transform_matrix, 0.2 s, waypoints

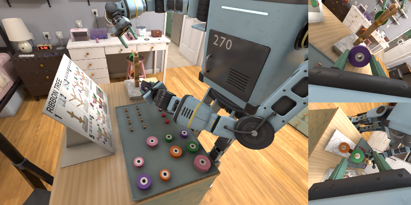R 326 -497 261, -26 69 -68, -61 42 67, 72. L 352 -221 107, -5 -96 -29, -88 -9 47, 56. Base. Camera 637 368 530, -39 -68 -62, -88 47 4
right matrix: -0.748 -0.610 -0.262 0.326 -0.588 0.425 0.688 -0.497 -0.309 0.669 -0.676 0.261; gripper: 0.072
left matrix: 0.476 -0.878 -0.053 0.352 -0.279 -0.094 -0.956 -0.221 0.834 0.469 -0.290 0.107; gripper: 0.056
base: 0.000 0.000 0.000

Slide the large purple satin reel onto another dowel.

right matrix: -0.748 -0.610 -0.262 0.326 -0.588 0.425 0.688 -0.497 -0.308 0.669 -0.676 0.261
left matrix: 0.476 -0.878 -0.052 0.357 -0.279 -0.094 -0.956 -0.229 0.834 0.469 -0.290 0.115; gripper: 0.046
